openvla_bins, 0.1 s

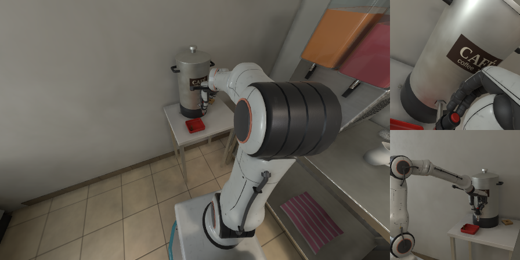R 59 -172 830, -4 57 82, -8 -82 57, 35, tips 22 39 176, 33 94 178, 9 95 178, -14 57 94, -31 56 84. Base. Camera 692, 0 -67 -74

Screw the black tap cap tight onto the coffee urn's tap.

128 127 128 130 121 116 65 128 128 128 128 128 128 128 128 128 128 128 128 128 128 128 128 128 128
